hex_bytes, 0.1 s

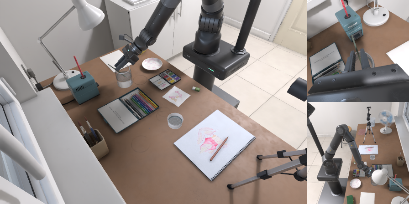R -207 627 823, -75 61 -26, -32 0 95, 17. Camera 754, -2 74 67, 100 3 0

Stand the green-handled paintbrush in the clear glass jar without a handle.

800800800800800800D77
